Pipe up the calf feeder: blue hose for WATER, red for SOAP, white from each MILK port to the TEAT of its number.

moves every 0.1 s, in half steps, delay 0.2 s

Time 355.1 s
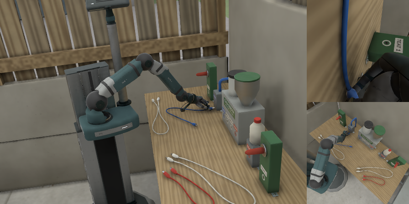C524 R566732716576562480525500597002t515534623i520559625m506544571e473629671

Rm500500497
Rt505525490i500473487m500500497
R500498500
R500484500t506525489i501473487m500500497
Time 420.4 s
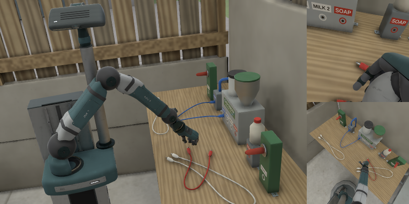C524 R522718596496587550594520472014t516527624i516567626m506543574e440603551

R493496499523510475500
R495496498520508477500
R495496498517506480500
R495498498514506484500
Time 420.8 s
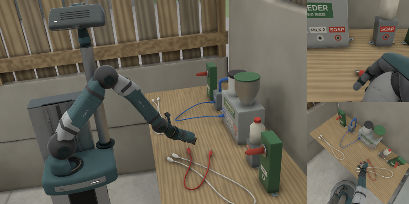C524 R521716596516576563594507467014t516527624i516567626m506543574e440603551

R497500499512504488500
R500500500508502494500
R498500501504502498500
hold
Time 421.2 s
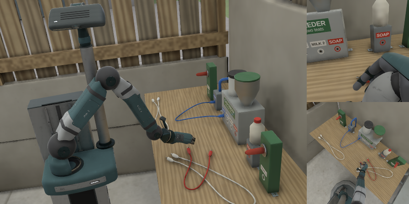C524 R521716596526568569593500464014t516527624i516567626m506543574e442605552

hold
B501500501
B504500510
B511500527
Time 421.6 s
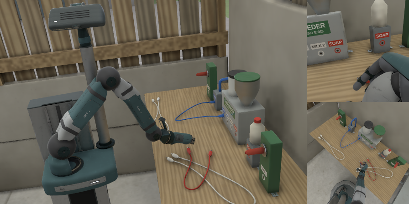C524 R521716597527567569593500464014t516527624i516567626m506543574e442605552

B518501545
R500500500 B523501557
B524501560
B523501556
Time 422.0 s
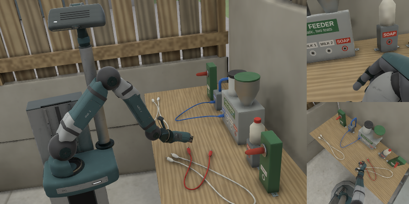C524 R517716604520567572596500473014t516527624i516567626m506543574e442605552

B519501547
B513500531
hold
R500500500
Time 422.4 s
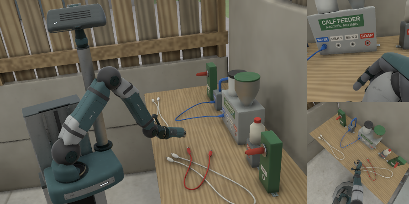C524 R508716616508567574599500489014t516527624i516567626m506543574e442605553

hold
hold
hold
hold
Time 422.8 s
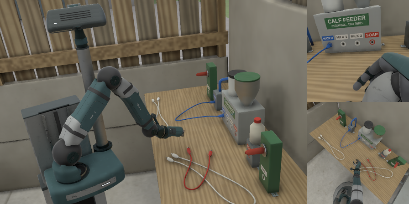C524 R508716616508567574599500489014t516527624i516567626m506543574e443605553

R503500496
R522498478502506499500
R543496456503514501500
R558494438504518500500
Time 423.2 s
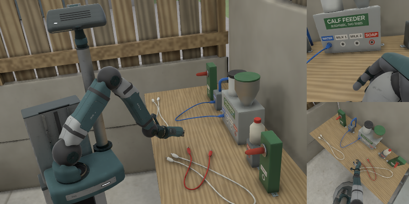C524 R510716614510566574599500487014t516527624i516567626m506543574e443605552

R566492425504520498500
R567492418504522498500
R568492415504522498500
R564492413504522498500
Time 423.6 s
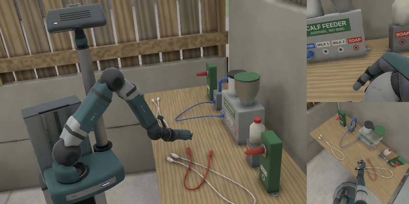C524 R523714599520564574596500473014t516527624i516567626m506543574e448605545

R558496414504520498500
R548510421504518498500
R537526435502514499500
R523540460502508499500
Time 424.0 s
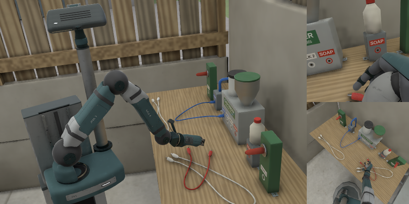C524 R535713584531562572592500460014t516527624i516567626m506543574e453607538

R509546482
R501532493
R499512498500500500500
hold
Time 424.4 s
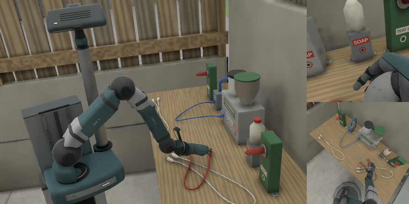C524 R539722577535561571590500455014t516527624i516567626m506543574e458613538

hold
R513506513498498501500
R525514528496494502500
R529520537496494502500
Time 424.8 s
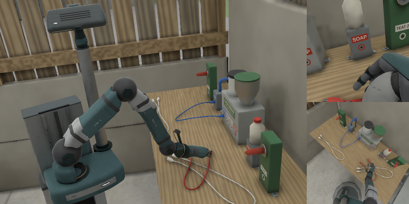C524 R540723578534562571590500456014t516527624i516567626m506543574e459614538

R527522536496494502500
R520526526
R512530516497496499500
R506530508
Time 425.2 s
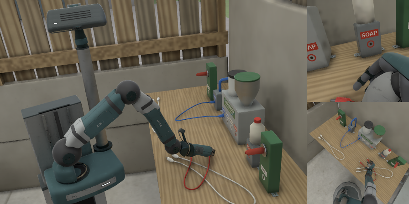C524 R545728585531564570592500460014t516527624i516567626m506543574e462620542

R501524502500500500500
R499512498
R499504498
hold
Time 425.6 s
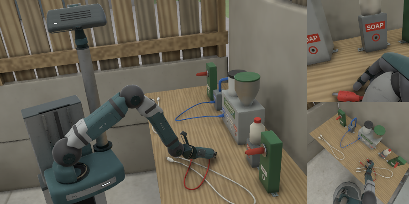C524 R546733586530564570592500460014t516527624i516567626m506543574e464624543

Rt500503501i500495500
hold
Rt500504501i500495500
Rt499505500i500494500
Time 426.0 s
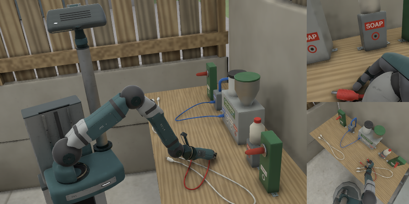C524 R546733586530564570592500460010t516528625i516564626m506543574e464624543

Rt499506500i500494500
Rt499506500i500494500
Rt500506498i501494498
Rt501517494i503483493m500500497
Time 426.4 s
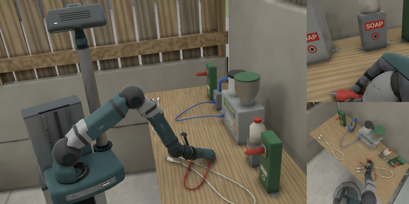C524 R546733586530564570592500460005t515532625i515560626m506543574e464624543

Rt503526488i505474487
Rt502522491i504480491m500500497
Rt501513495i502488495m500500497
Rt501513496i501489496m500500497
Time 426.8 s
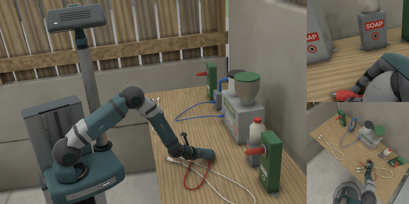C524 R546733586530564570592500460002t515534624i517558625m506543571e464624543

Ri500488496m500500497
Rm500500497
hold
R500492500t502512496m500500497
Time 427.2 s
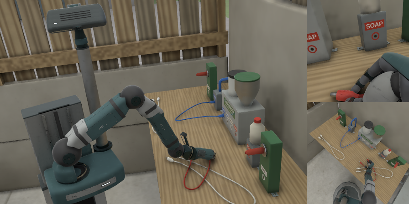C524 R546733586530564570592500460003t515533624i516559625m506544568e464624543

R500476500
R500458500m500500497
R497446499
R498444501
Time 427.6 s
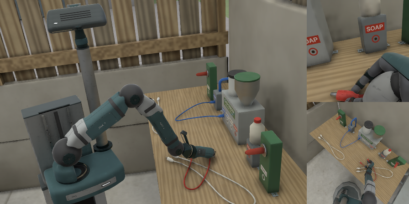C524 R546728586530564570592500460003t515533624i516559625m506544565e462621542

R500446500m500501499
R500458500
hold
hold
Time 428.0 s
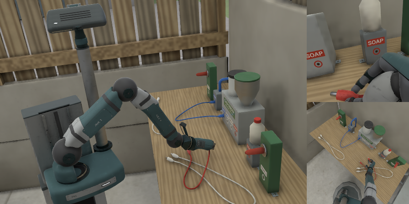C524 R546717586531564570592500460004t515533624i516559625m506545563e458613540

hold
hold
R504498496505504506500
R508500489511510513500
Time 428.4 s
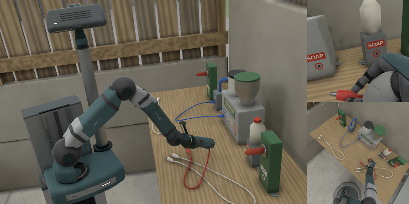C524 R546717586530564570592500460004t515533624i516559625m506545563e457613540

R510500484514516515500
R511500481518518518500
R513498480519520520500
R512500479517522521500
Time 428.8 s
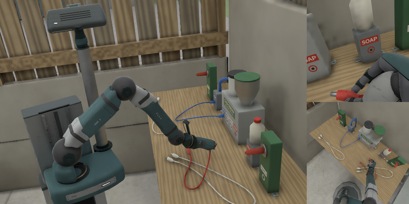C524 R549717583531560574585517450004t515533624i516559625m506545563e458612539

R511500477517522521500
R512500479519524520500
R512500479519524520500
R512500479517524521500
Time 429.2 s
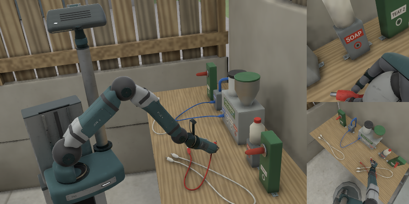C524 R551717579535555576574534442004t515533624i516559625m506545563e458612537

R512498479516524519500
R512498479516524519500
R509500478516526519500
R510500479516526519500
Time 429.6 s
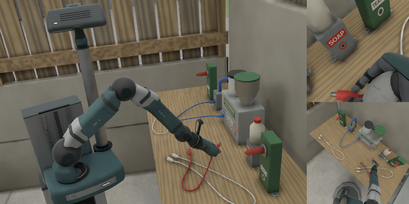C524 R554717575541551576556552435004t515533624i516559625m506545563e458611535

R510500479513526518500
R512500479513526518500
R509498478513526518500
R509498478513528518500
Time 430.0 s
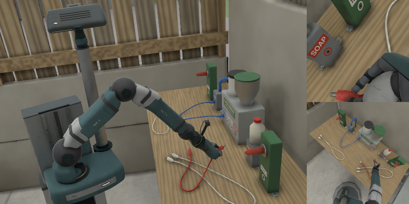C524 R556717571548548573534566433004t515533624i516559625m506545563e459612534

R510498479513528518500
R511500481512528516500
R514502482512528516500
R518504482510526515500
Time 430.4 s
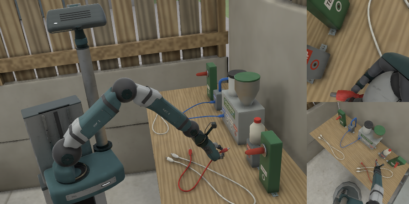C524 R559716566558548566508577437004t515533624i516559625m506545563e459612533

R528512484509522513500
R538518490507518510500
R543522497503512505500
R540520500
